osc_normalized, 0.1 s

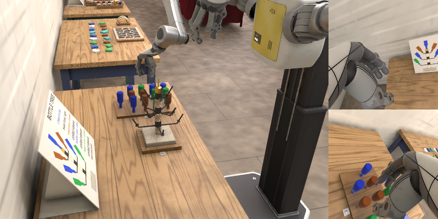R 581 -233 987, -1 0 -100, 64 -77 -1, 43, tips 14 22 134, 26 81 135, 7 80 135, -11 43 71. L 529 382 1345, 7 -16 -99, -91 -42 0, 39, tips 14 -23 134, 26 -78 136, 7 -78 136, -11 -43 71. Base. Camera 825 1168 1577, -20 -85 -48, -97 22 1

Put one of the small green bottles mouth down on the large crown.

[0.003, -0.121, -0.066, -0.006, 0.004, 0.019, 0.17, 0.000, 0.000, 0.000, 0.000, 0.000, 0.000, 0.000, 0.000, 0.000, 0.000, 0.000, 0.000, -0.003, -0.001, 0.001, 0.000, 0.000, 0.000, 0.25, 0.000, 0.000, 0.000, 0.000, 0.000, 0.000, 0.000, 0.000, 0.000, 0.000, 0.000, 0.000, 0.000, 0.000, 0.000]
